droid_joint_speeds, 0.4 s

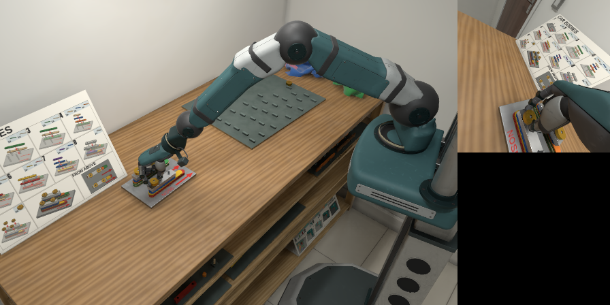R joints -25 59 82 2 0, 669 298 65, 0 0 -100, 91 42 0, 2, tips 1 35 124, 26 60 126, 6 44 70. Torso joints 720. Base. Camera 62 982 924, 36 -68 -64, -87 -48 3

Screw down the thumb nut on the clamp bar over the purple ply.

[0.00, 0.00, 0.01, 0.00, 0.00, 1.00, 0.010, 0.001, -0.007, -0.011, 0.001, -0.001, 0.000, 0.000, 0.000, 0.000, 0.000, 0.000, -0.003]
